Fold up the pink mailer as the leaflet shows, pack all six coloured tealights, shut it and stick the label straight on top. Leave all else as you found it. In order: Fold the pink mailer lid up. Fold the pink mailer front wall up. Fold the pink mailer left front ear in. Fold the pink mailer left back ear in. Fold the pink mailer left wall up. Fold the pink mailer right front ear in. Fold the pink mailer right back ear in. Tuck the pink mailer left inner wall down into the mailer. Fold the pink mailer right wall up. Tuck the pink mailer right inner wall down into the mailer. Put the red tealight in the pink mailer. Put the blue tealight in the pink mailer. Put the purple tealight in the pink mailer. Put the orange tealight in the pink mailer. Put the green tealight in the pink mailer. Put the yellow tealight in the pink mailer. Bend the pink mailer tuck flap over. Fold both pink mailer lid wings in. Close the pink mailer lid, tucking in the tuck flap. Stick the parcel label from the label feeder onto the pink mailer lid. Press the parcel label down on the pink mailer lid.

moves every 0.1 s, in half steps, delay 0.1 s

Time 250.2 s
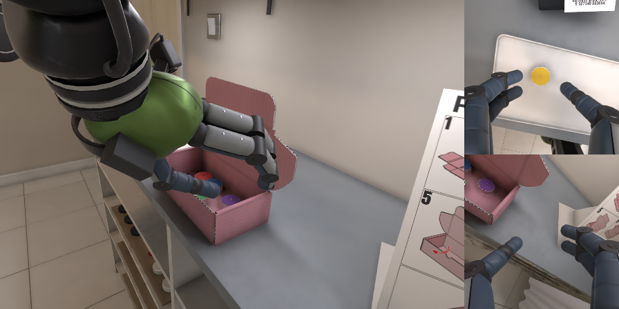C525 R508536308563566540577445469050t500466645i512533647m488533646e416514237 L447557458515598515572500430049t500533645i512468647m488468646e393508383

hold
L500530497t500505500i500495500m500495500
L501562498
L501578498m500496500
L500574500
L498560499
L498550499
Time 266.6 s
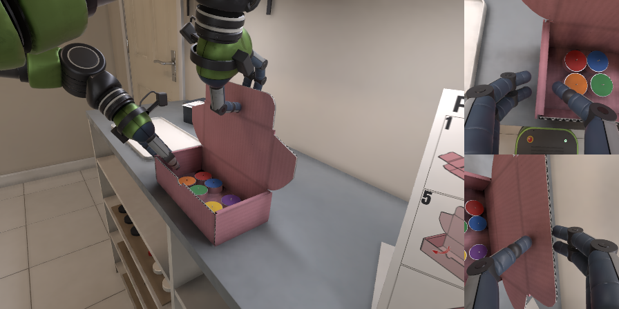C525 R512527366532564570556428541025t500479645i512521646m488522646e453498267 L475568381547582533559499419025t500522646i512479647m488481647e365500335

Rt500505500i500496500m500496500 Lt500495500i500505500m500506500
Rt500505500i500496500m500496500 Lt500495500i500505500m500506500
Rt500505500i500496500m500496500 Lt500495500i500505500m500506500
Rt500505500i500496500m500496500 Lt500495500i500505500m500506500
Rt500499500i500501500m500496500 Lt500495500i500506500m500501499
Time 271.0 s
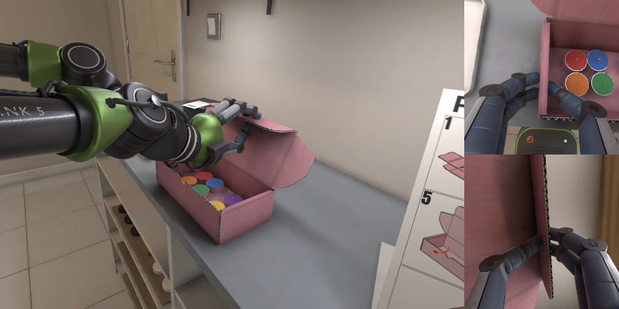C525 R516540369569484571487401491000t500494642i512510644m488508647e442500254 L475568381547582533559499419004t500512645i512490646m488491646e366500336

R489514489512498484500i500489495m500478488
hold
hold
hold
hold
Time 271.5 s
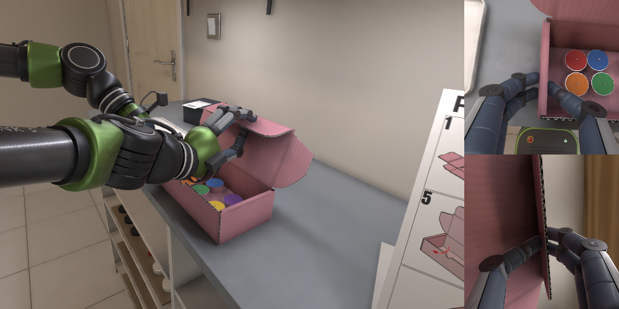C525 R514540368566473570477404484000t500494642i512510644m488508646e442500256 L475568381547582533559500419004t500512645i512490646m488491646e366500336

hold
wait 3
Rt500508497i500490496m500477487
hold
hold
hold
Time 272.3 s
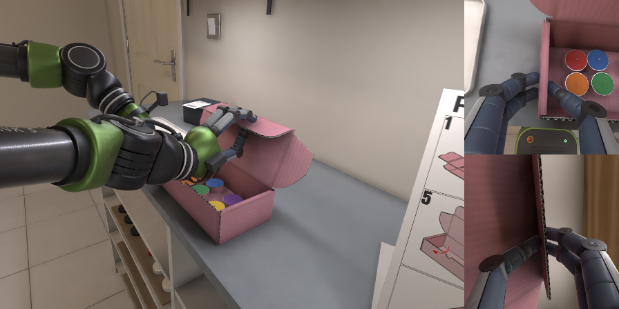C525 R514541368566473570477404484000t500494643i512509644m488507646e442500256 L475568381547582533559500419004t500512645i512490646m488491646e366500336

R496502492498502503500 Li500516492
R487492485491502511500
R477484477488502519500
R469478474482502527500
R466478472478500531500
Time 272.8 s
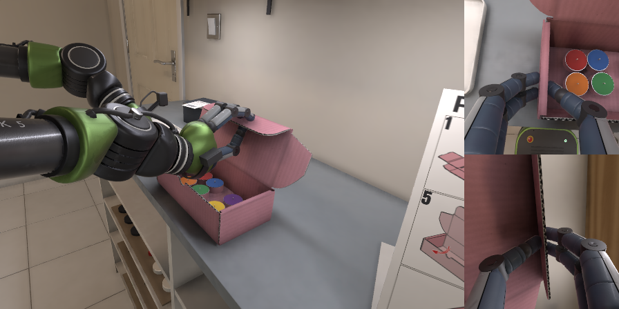C525 R512539367568479570482402488000t500493643i512509644m488507646e441500253 L475568381547582533559499419004t500512645i512491646m488491646e366500336

R470482477480498530500
hold
hold
Ri500492497m500477487
hold
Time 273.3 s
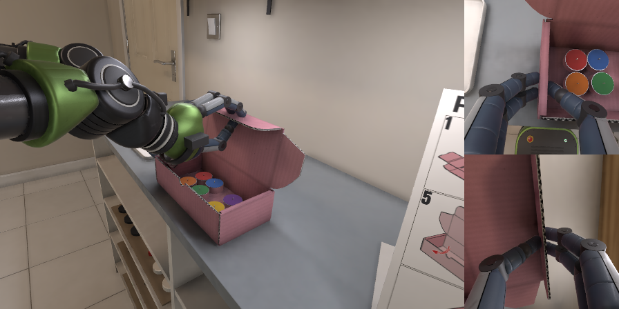C525 R508536364569496572497400498000t500493643i512508644m488507646e438500245 L475568381546582533559500419004t500512645i512491646m488491646e366500336

hold
Ri500493497m500478487
Rt500504498i500497498m500489494
Rt500499500i500501500m500501500
Rt500498500i500502500m500502500
Rt500497500i500502500m500502500
Rt500496500i500503500m500502499
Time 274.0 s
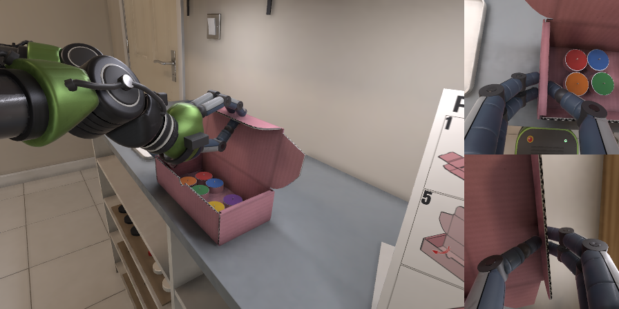C525 R508537364569496572497400498002t500492643i512511645m488510647e438500245 L475568381546582533559499419004t500512645i512491646m488491646e366500336

Rt500490501i500509500m500510499
R497500498t500482502i500520501m500521499
Rt500475502i500532500m500531498
Rt500473501i500536499m500528499
Ri500518500m500516500
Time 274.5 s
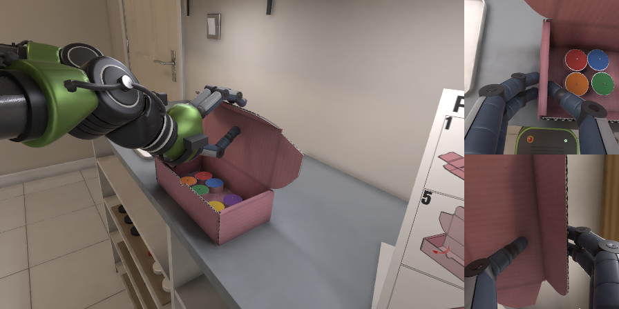C525 R508537363569497572497400498049t500470646i512536646m488535646e438500245 L475568381546582533559500419004t500512645i512491646m488491646e366500336

Ri500503501m500505501
Ri500495501
Ri500495501
hold
hold
hold
